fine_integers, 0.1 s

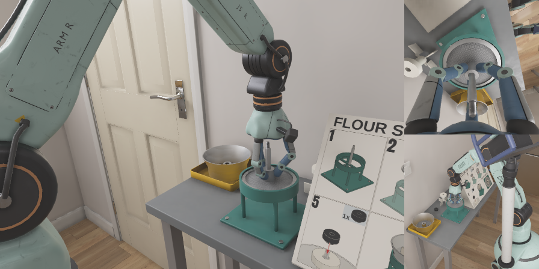R 461 17 125, 0 0 -100, -69 72 0, 19, tips 0 -16 146, 15 9 146, -16 10 146. Base. Camera 3 -443 457, 50 80 -34, 83 -56 -9
46076,1681,12489,-11706,29139,-7,1932,0,-1640,14610,1497,924,14577,-1639,958,14603,0,0,0

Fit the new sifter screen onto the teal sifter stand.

46082,1682,11509,-11694,29112,-26,433,0,-730,14202,314,298,13978,-301,202,13965,-14,1,0
